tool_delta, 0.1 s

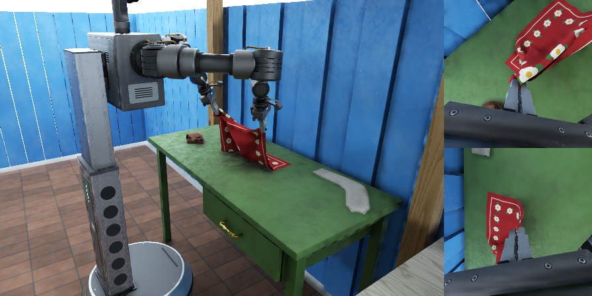R 184 436 1353, 15 96 25, -41 29 -86, 3. L -25 437 1650, 45 88 13, -25 27 -93, 3. Base. Camera 1448, 0 36 93, 100 0 0

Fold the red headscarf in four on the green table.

R479547524498497511497 L464541513495497500502 B500500500
